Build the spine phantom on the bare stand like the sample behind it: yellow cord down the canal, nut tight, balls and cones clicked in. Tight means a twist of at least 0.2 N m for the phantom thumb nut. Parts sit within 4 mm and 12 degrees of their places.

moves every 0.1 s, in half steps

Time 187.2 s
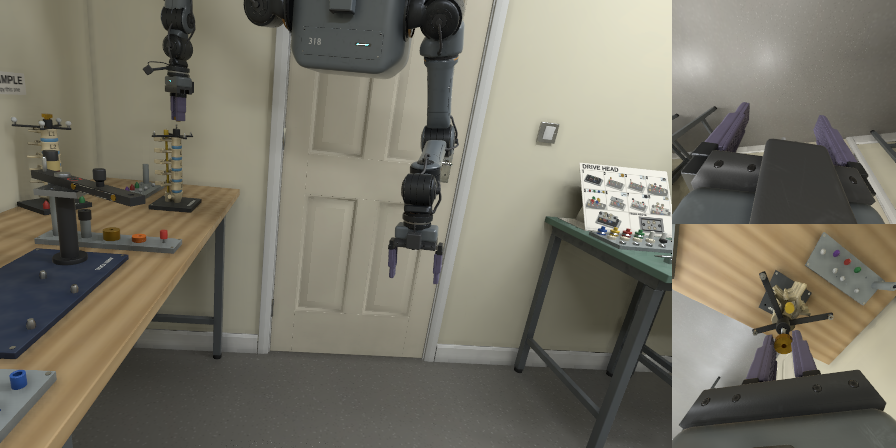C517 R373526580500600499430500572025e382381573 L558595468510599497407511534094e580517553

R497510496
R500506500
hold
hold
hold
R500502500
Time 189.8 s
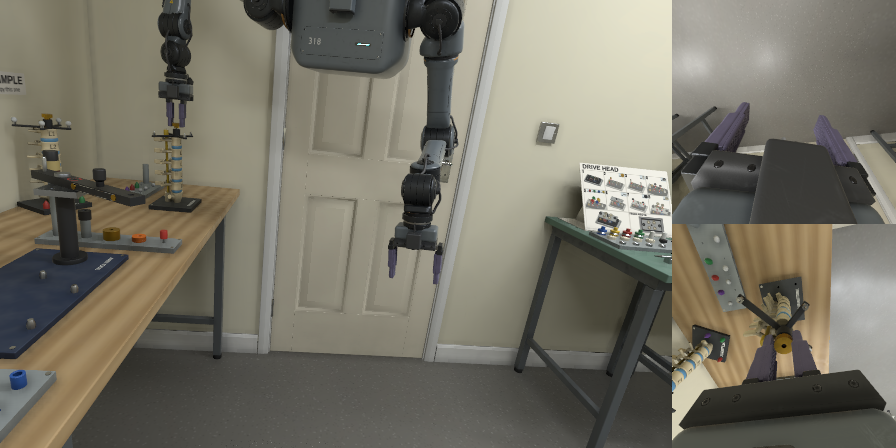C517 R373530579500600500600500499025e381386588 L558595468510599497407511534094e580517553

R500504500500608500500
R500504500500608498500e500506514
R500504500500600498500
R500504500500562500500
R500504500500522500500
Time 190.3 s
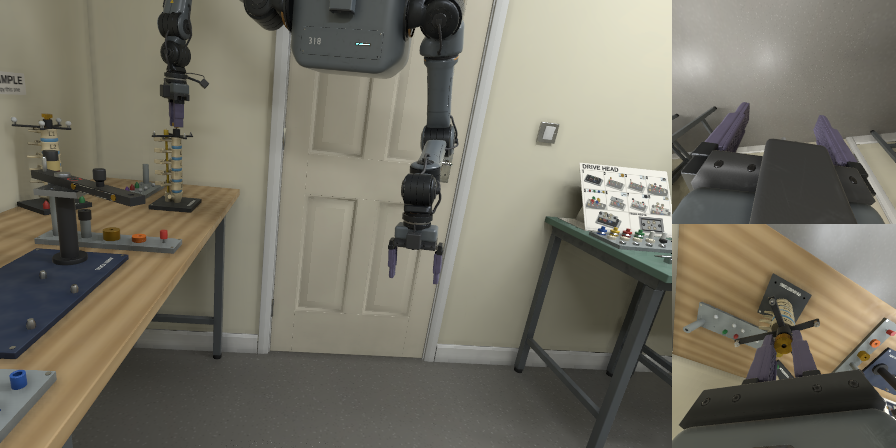C517 R373530579500600500565500424025e382386592 L558595468510599497407511534094e580517553

hold
hold
R500504500500502500510
hold
hold
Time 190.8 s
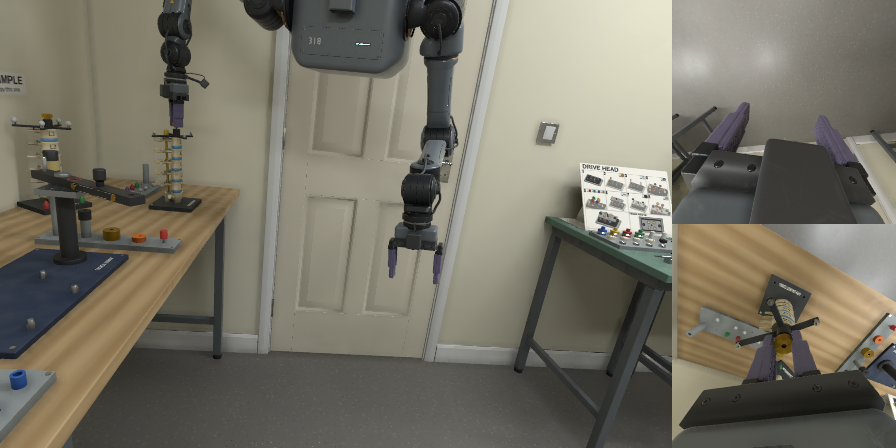C517 R373530579500600500563500422025e382386592 L558595468510599497407511534094e580517553

hold
hold
hold
R500498500500476500500
R500496500500434500500
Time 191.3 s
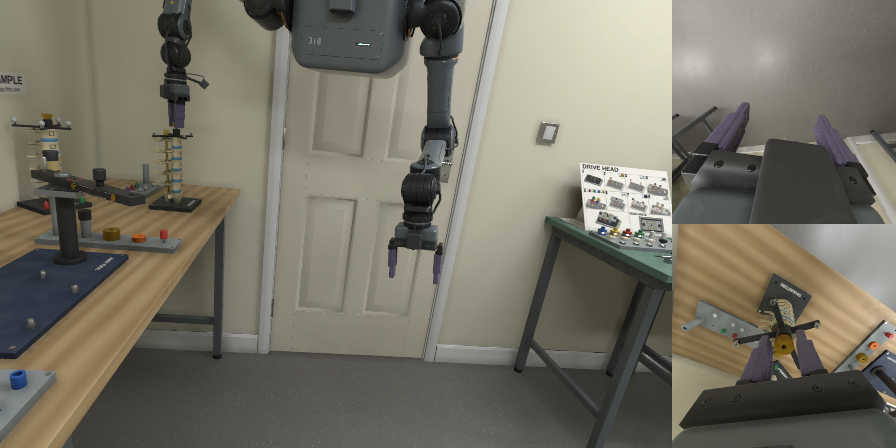C517 R373531579500600500573500432035e382387592 L558595468510599497407511534094e580517553

R500496500500404500500
R500498500500396500500
R500500500500396500500
R500500500500396500500
R500500500500396500500
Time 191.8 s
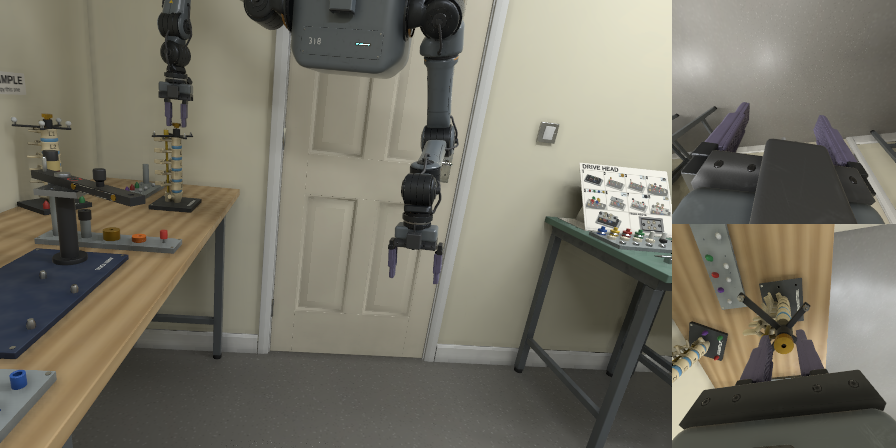C517 R373530579500600500597500523035e381385587 L558595468510599497407511534094e580517553

R500500500500396500500
R500500500500396500500e494498475
R500500500500398500500
R500500500498398500500
R500500500498396500500
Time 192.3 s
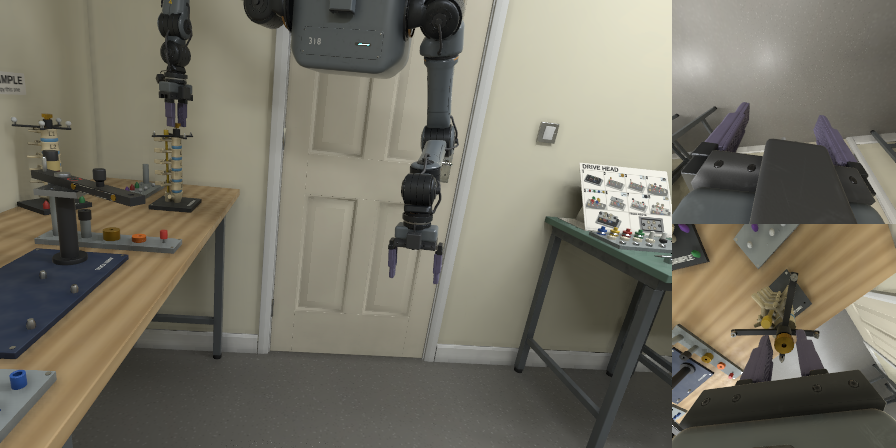C517 R373530579500600500535500594035e379385581 L558595468510599497407511534094e580517553

R500500502500396500500
R500500500500396500500
R500500500500396500500
R500500500500396500500
R500500500500396500500e494502475
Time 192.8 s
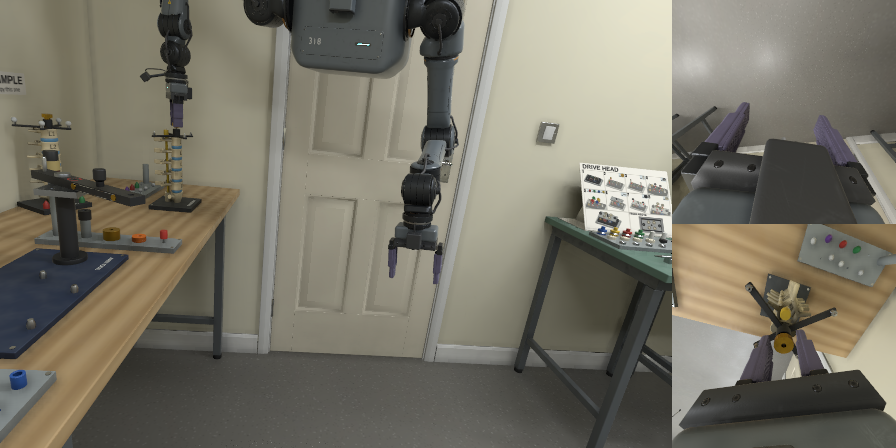C517 R373530579501600500440500580035e378385576 L558595468510599497407511534094e580517553

R500500500498396500500
R500500500498396500500
R500500500500396500500
R500500500500394500500
R500500498498396500500e494504475
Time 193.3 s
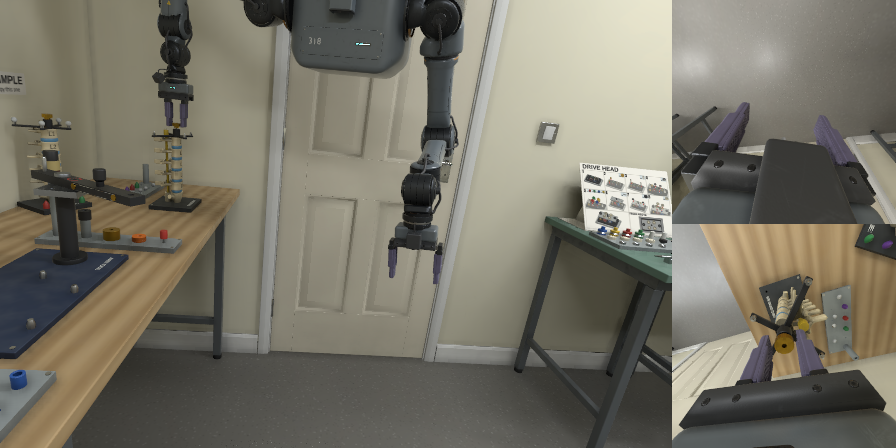C517 R373530579500600500400500493035e377385570 L558595468510599497407511534094e580517553

R500500500500396500465
R500500500500396500500
R500502500500420500500
R500500502500462500500
R500500500
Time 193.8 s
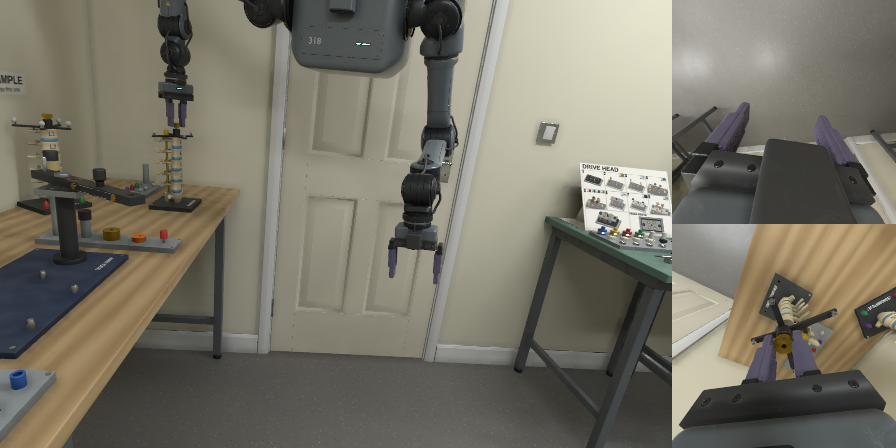C517 R373530579500600500425500433025e376386565 L558595468510599497407511534094e580517553

R500500500500500500500
R500500500500524500500
R500500500500566500500
R500500500500594500500
R500500500500602500500
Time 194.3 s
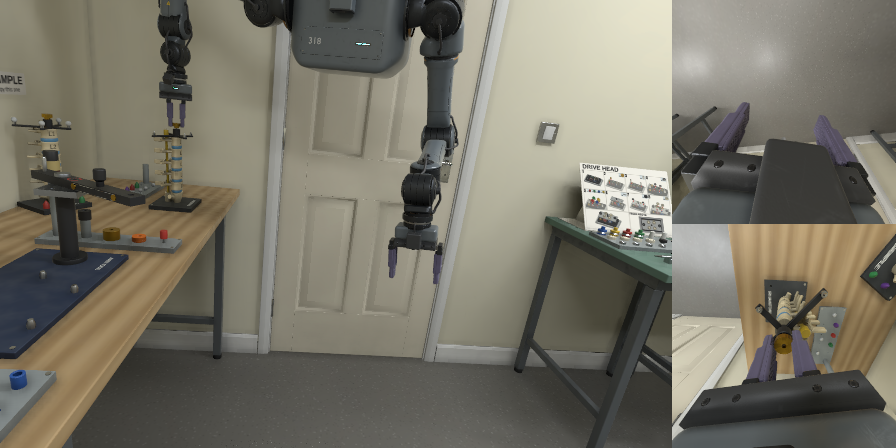C517 R373530579500600500402500479025e376386568 L558595468510599497407511534094e580517553

R500500500500604500500
R500500500500606500500e504498516
R500500500500604500500
R500500500500604500500
R500500500500604500500
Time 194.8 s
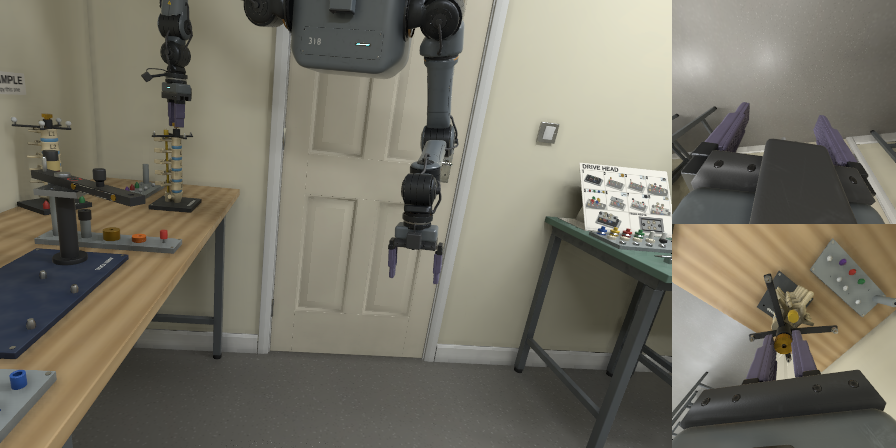C517 R373530579500600500429500571025e378385574 L558595468510599497407511534094e580517553

R500500500500604500500
R500500500500604500500
R500500500500604500500
R500500500500604498500
R500500500500604498500e502500514
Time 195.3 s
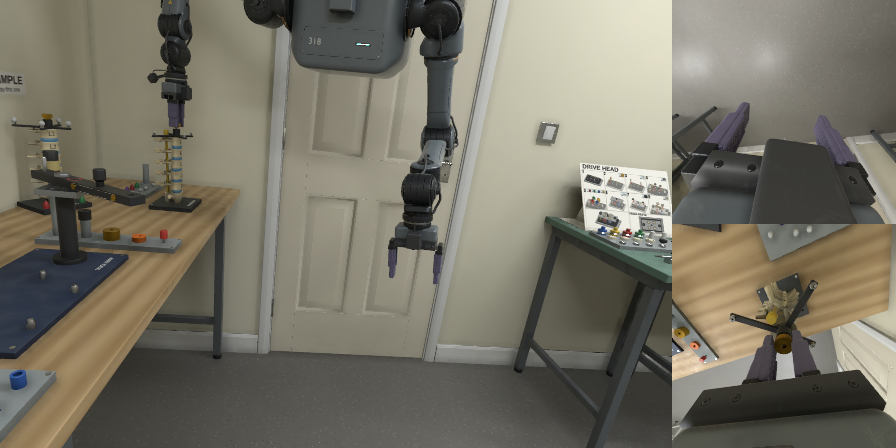C517 R373531579500600500521500598025e379385580 L558595468510599497407511534094e580517553

R500500500500604500500
R500500500500604500500
R500500500500604500500
R500500500500604500500
R500500500500604500500
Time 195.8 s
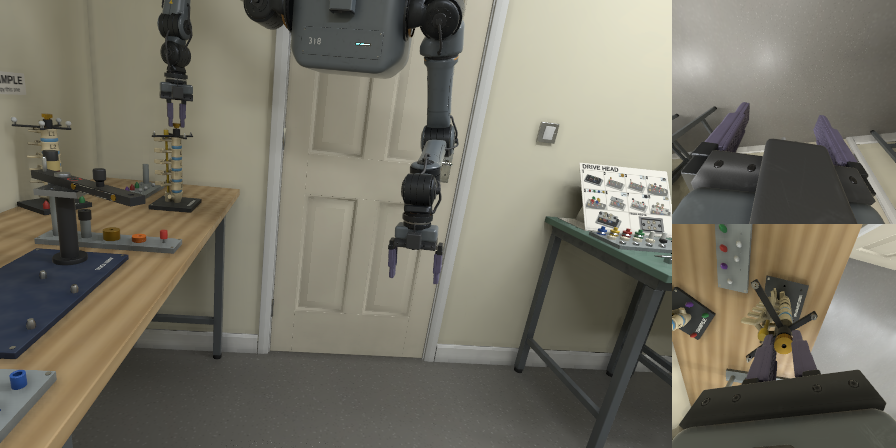C517 R373531579500600500593500536025e380385585 L558595468510599497407511534094e580517553

R500500500500604500500
R500500500500604498500
R500500500500604498500
R500500500500604500500
R500500500500604500500e504502514
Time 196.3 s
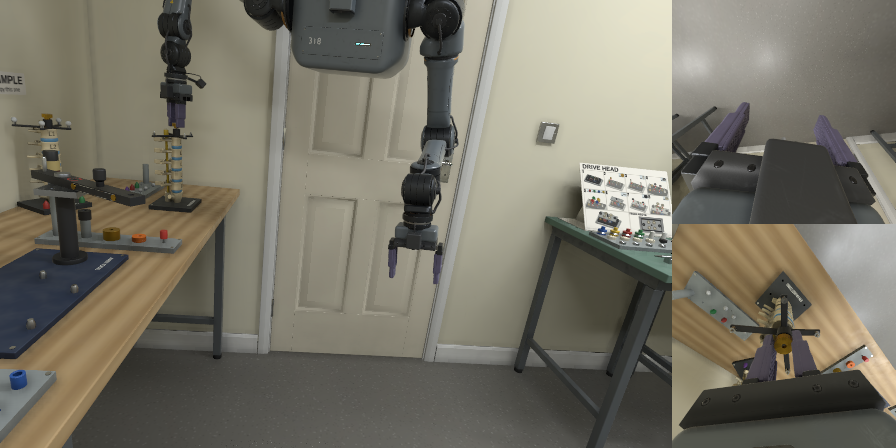C517 R373531579500600500581500442025e382386591 L558595468510599497407511534094e580517553

R500500500500582500500
R500500500500538500500
hold
hold
R500500500500500500510
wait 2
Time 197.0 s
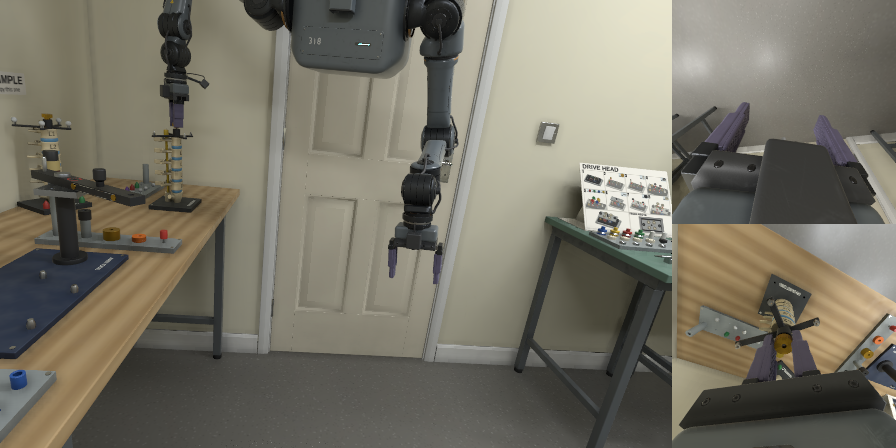C517 R373531579500600500563500422025e382387592 L558595468510599497407511534094e580517553

hold
R500500500500494500500
R500500500500456500500
R500500500500416500500
R500500500500400500500
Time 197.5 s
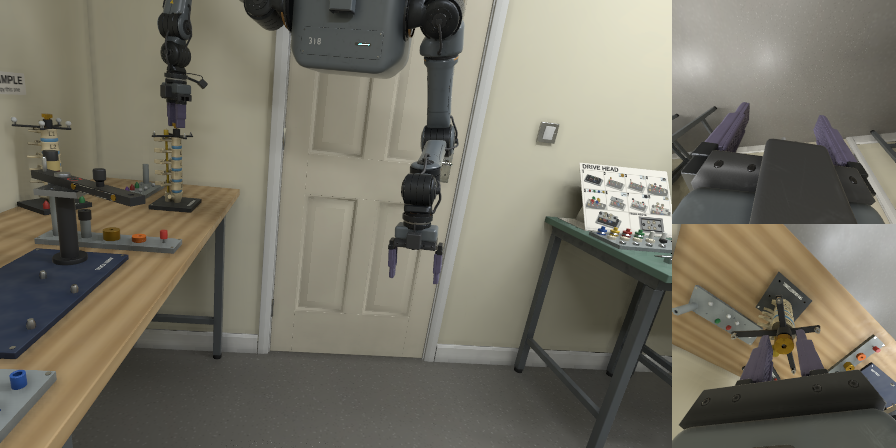C517 R373531579500600500585500447035e381386590 L558595468510599497407511534094e580517553

R500500500500396500500
R500500500500396500500
R500500500500396500500
R500500500500396500500
R500500500500396500500e494498475
